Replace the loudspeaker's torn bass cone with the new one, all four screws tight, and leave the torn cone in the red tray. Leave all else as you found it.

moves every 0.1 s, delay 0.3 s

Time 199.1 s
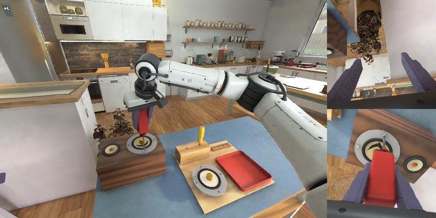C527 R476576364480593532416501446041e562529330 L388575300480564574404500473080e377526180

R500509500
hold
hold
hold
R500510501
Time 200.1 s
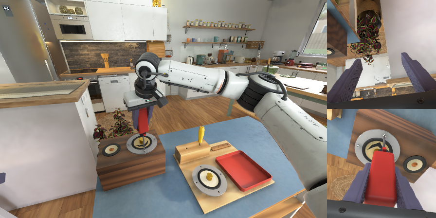C527 R476576364480593532416501446041e562528330 L388575300480564574404500473080e377526180

hold
hold
hold
hold
hold
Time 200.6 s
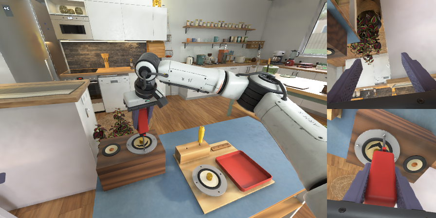C527 R476576364480593532416500446041e562528330 L388575300480564574404500473080e377526180

hold
R500506500
R500501501
R500494500
R501486500
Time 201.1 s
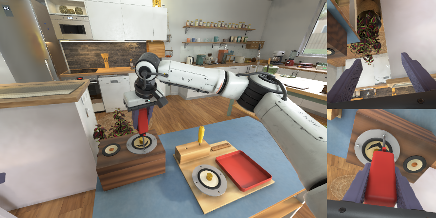C527 R476576364480593532416500446041e562528330 L388575300480564574404500473080e377526180

R507478503500501500500
R515479507500502500500
R529491514500504500500
R542505519500505500500
R548512521500505500500
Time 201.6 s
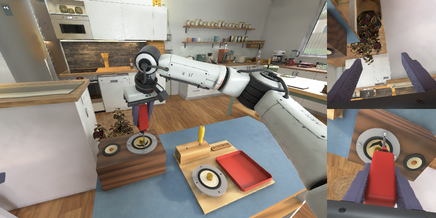C527 R478569365481593531415500447041e563526329 L388574300480564574404500473080e377526179

R548513521500506500500
R545517520500506500500
R543522519500506500500
R543524519500505499500
R543525519500505499500
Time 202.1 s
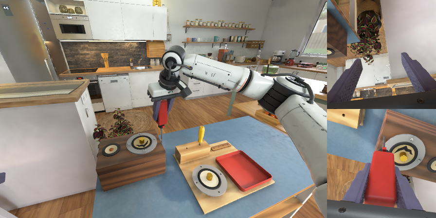C527 R501573376483593533411500455041e582531326 L388575300480564574404500473080e377526179

R541524518500505500500e523508489
R539522517500505500500
R529515513501504500500
R518510508501503500500
R508504503
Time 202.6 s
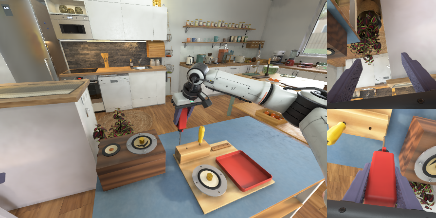C527 R524587386487593534407500464041e595537320 L388575300480564574404500473080e377526179

hold
hold
hold
hold
hold
R500498499
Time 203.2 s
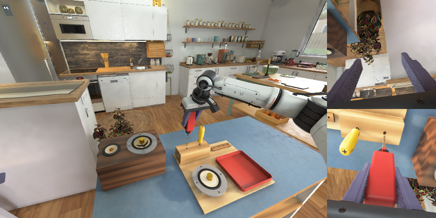C527 R531591389488593535406500467041e598539319 L388575300480565574404500473080e377526179

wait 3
R500507500
R500516500
R500526499
R500531499
R501531500
R501527500
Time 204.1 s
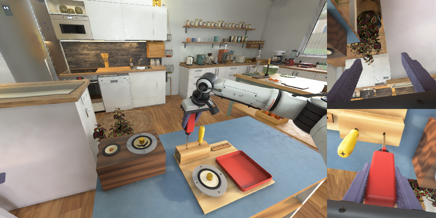C527 R531596389488593535406500467041e598541319 L388575300480565574404500473080e377526179

R500519499
R500512499
R500505500
hold
hold
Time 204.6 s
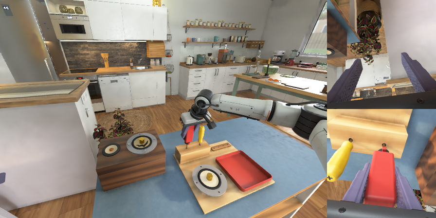C527 R531611389488593535406500467041e598544319 L388575300480565574404500473080e377526179

R500499500500500500530
hold
hold
hold
R500500499
hold
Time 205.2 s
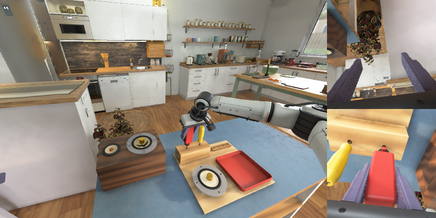C527 R531612389488593535406500467043e598544319 L388575300480564574404500473080e377526179

R500500499
R501494497
R502485494
R504472490
R505462485
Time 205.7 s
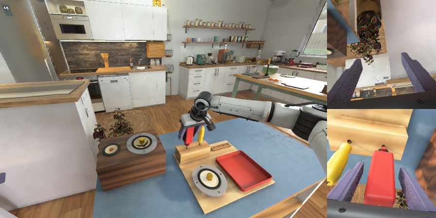C527 R531610389488593535406500467071e599544319 L388575300480565574404500473080e377526179

R506455483
R504455482e505486495
R492462485497499499500
R478472488495497498500
R463488493493496497500
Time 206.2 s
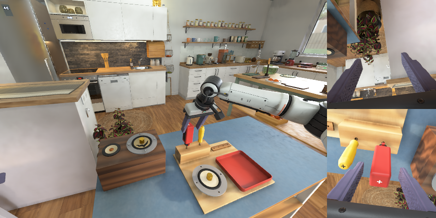C527 R534590381488593536406500467071e603539315 L388575300480564574404500473080e377526179

R454501498492496496500
R450510499492496496500
R450513499493496496500
R451514499493496497500
R453515500493495497500
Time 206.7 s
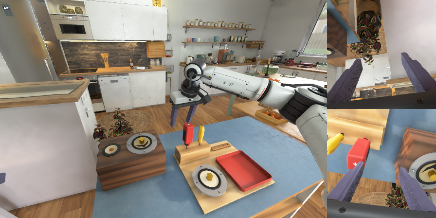C527 R514585378491597523408501461071e584534326 L388575300480565574404500473080e377526179

R453516500493495497500
R452516500493496497500
R454515500494496497500
R458514500494496497500
R468511500496497498500
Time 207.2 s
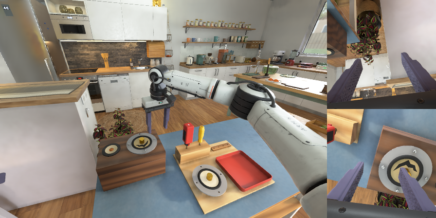C527 R487593377497600508412501453071e552535331 L388575300480565574404500473080e377526179

R479507500498499499500
R491503501
hold
hold
hold
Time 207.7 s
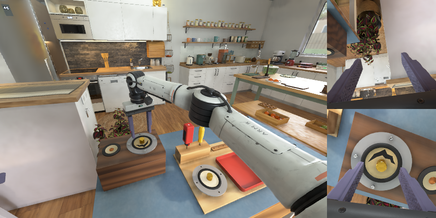C527 R472598376500600499414500450071e528537326 L388575300480565574404500473080e377526179

hold
R500499501
hold
R500500501
hold
hold
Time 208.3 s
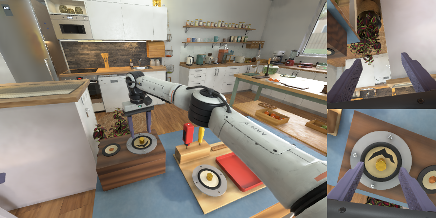C527 R472598377500600500413500450071e528537327 L388575300480564574404500473080e377526179

hold
R500506500500499500473
R500512499
R501519500
R501523500
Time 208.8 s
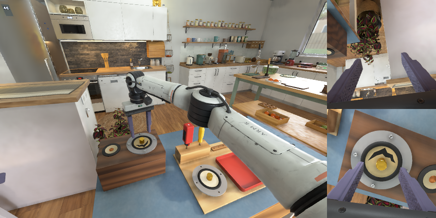C527 R472599377500600500414500449071e528537327 L388575300480564574404500473080e377526179

R500521500
R499514500
R500507500
R500502500
hold
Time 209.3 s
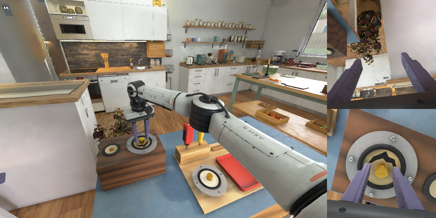C527 R473609377500600500414500449044e529542327 L388575300480564574404500473080e377526179

hold
R500500500500500500460
R500500500500500500460
R500500500500500500460
R500500500500500500460
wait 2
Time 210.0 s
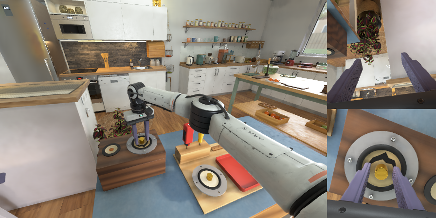C527 R473609377500600500414500449030e529543327 L388575300480564574404500473080e377526179

R500495500
R500487500
R500476500
R501466498500501500500
R507468492
R517480483500502500500
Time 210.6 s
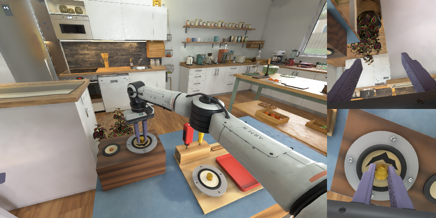C527 R473606377500600500414500449024e529540327 L388575300480565574404500473080e377526179

R525491477499504500500
R531495470499505500500
R536498464499505500500e556498504
R540499460499505500500e558498499
R541500459498506500500
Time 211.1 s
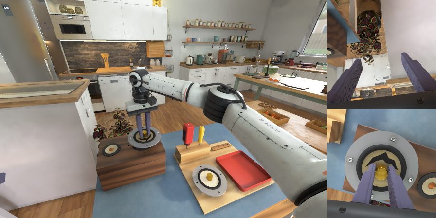C527 R481595369500600501412500453024e548536331 L388575300480564574404500473080e377526179

R540504460498506500500
R540509462499506500500
R543514473499506499500
R548516490498506499500
R552517504498506499500
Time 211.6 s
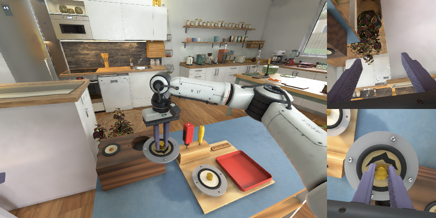C527 R502595348499600501407500462024e578537328 L388574300480564574404501473080e377526179

R553517511499505500500
R552516512500505500500
R552515513500506499500
R552515513500506499500
R552515513500505500500
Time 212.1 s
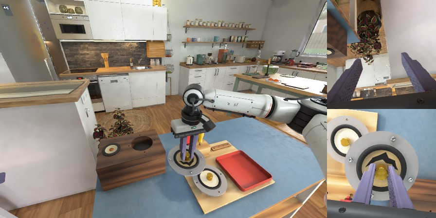C527 R529604346499600500404499472024e601542317 L388574300480564574404501473080e377526179

R552515514500505500500
R552515513500506499500
R552515513501506499500
R552514513501505499500
R552514513500505500500
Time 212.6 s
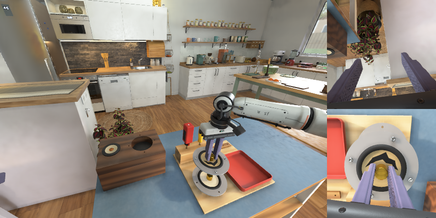C527 R558613354499600499402499483024e615544303 L388574300480564574404500473080e377526179

R552515513500506500500
R551515513500506499500
R550514513501505499500
R541512511501504499500
R529508507500503499500
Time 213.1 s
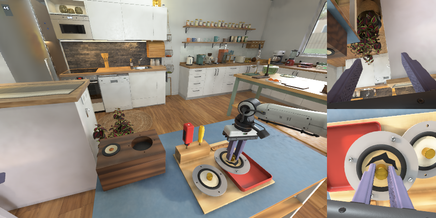C527 R587622361499600499400499493024e621544295 L388574300480564574404500473080e377526179

R515503504
hold
R500499500501501500500
hold
R500499500500500500500
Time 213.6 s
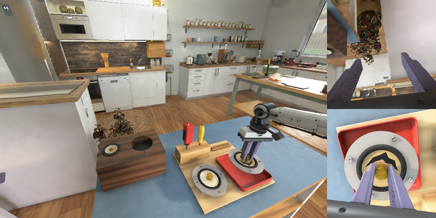C527 R603627366500600499400500499024e621544295 L388574300480564574404500473080e377526179

R498503500
R497509499
R497513498
R498514498
R499513499
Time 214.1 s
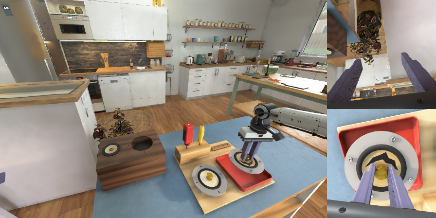C527 R603628366500600500400500499024e621544295 L388574300480564574404500473080e377526179

R500511500
R500507500
hold
hold
R500499500500500500520
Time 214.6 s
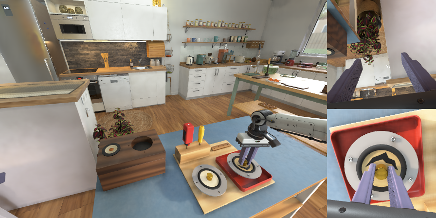C527 R602636365500600500400500499024e621545296 L388574300480565574404500473080e377526179

hold
hold
hold
hold
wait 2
R500497500
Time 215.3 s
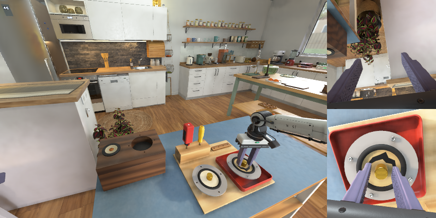C527 R602636365500600500400500499044e621545296 L388574300480564574404500473080e377526179

R500490500
R496481501
R489473502
R477478504
R466491506
R466500507
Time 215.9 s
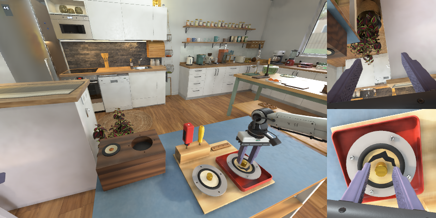C527 R601630366500600500400500499044e621544295 L388574300480564574404500473080e377526179

R477502505
R488501502
hold
R499501500
hold
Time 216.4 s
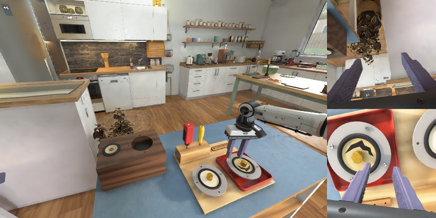C527 R587626368500600500400500499044e617545301 L388575300480565574404500473080e377526179

R500500500
hold
R500501500500501500475
R500507501
R500515501
R500520500
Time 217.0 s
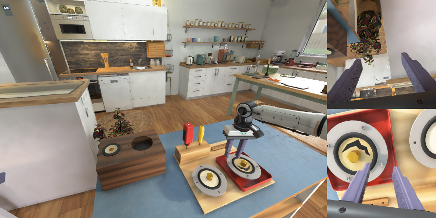C527 R586626368500600500400500499044e617546301 L388574300480564574404500473080e377526179

R500521500
R500517500
R500511500
R500505500
hold
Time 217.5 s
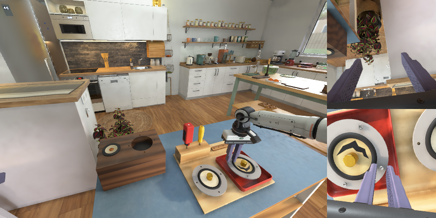C527 R586635368500600500400500500019e616547303 L388574300480564574404500473080e377526179

hold
R500500500500499500480
hold
hold
hold
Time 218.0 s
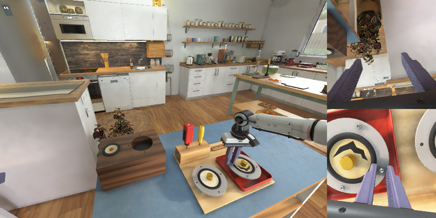C527 R586637368500600500400500499019e616547303 L388574300480564574404500473080e377526179

hold
hold
R500498500
R500491500
R497483498
R488477490
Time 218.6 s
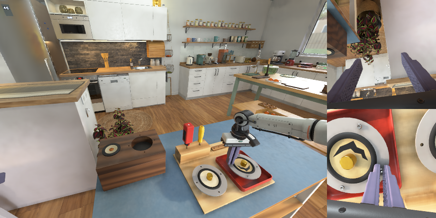C527 R586637368500600500400500499007e616547303 L388574300480564574404500473080e377526179

R478476481
R469486473
R466497470
R472502475
R483501484
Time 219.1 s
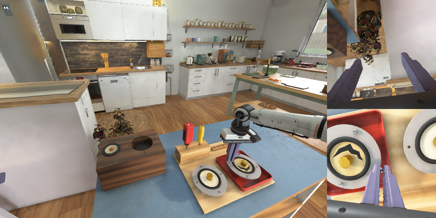C527 R579627363500600501400500499007e618545299 L388574300480564574404500473080e377526179

R492500493
hold
hold
R500502500
R500509500
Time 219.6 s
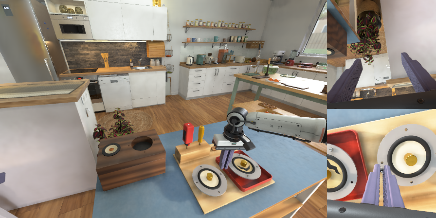C527 R569627353500600500400500499007e619545299 L388574300480564574404500473080e377526179

R500516499
R500520499
R501519499
R501515500
R500510500
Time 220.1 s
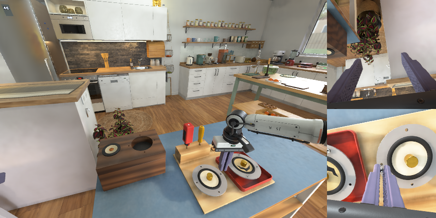C527 R569632353500600500400500499007e618546300 L388574300480564574404500473080e377526179

R500505500
hold
hold
R500500500500500500513
hold
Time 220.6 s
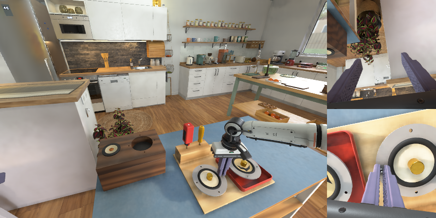C527 R569638353500600500400500499007e617547301 L388574300480564574404500473080e377526179

hold
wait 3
R500499500
R500493500
R502485499
R511478498
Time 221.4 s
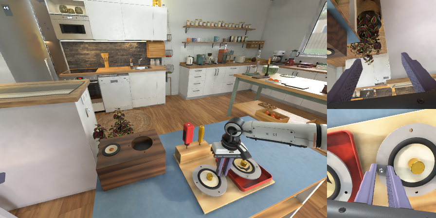C527 R569638353500600500400500499020e617547301 L388574300480564574404500473080e377526179

R522474497
R535482495
R544492494e515495473 Le500500500
R547497494
R544498495
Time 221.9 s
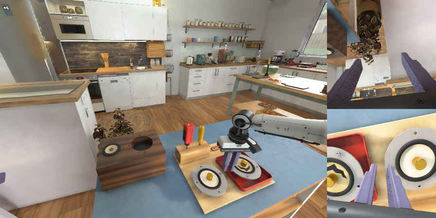C527 R578627352500600500400500499020e623543293 L388574300480564574404500473080e377526179

R534499495
R521499497
R509499499
hold
hold
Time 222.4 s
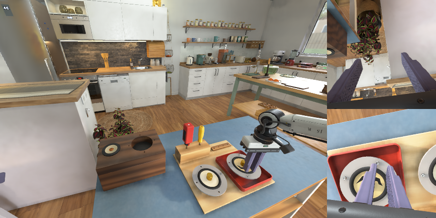C527 R598626349500600500400500499020e628541282 L388574300480564574404500473080e377526179

hold
R500507500
R501515500
R501520500
R500522500
R500518500
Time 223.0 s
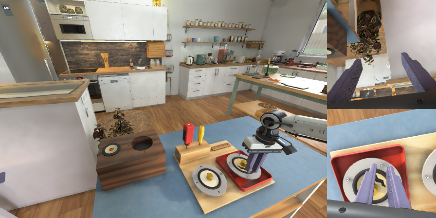C527 R599629349500600500400500499020e627541283 L388574300480564574404500473080e377526179

R500512500
R500505500
hold
R500500500
hold
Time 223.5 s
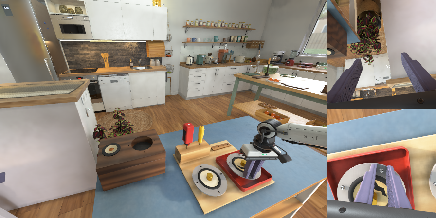C527 R599637349500600500400500499020e626542285 L388574300480564574404500473080e377526179

R500500500500500500480
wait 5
R500499500
R500493500
R498485500
R490477503
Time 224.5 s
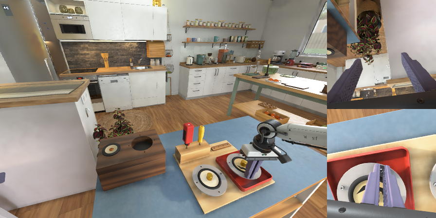C527 R599637349500600500400500499007e627542285 L388574300480564574404500473080e377526179

R479474506
R465483511
R455495514
R452501514
R452501514
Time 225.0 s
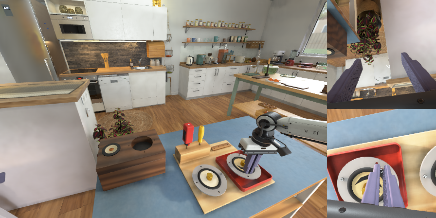C527 R593627351500600500400500499007e625542288 L388574300480564574404500473080e377526179

R451500514
R451501514
R453501514e474505530
R457500513e474501527
R468499510501500501500e479503519
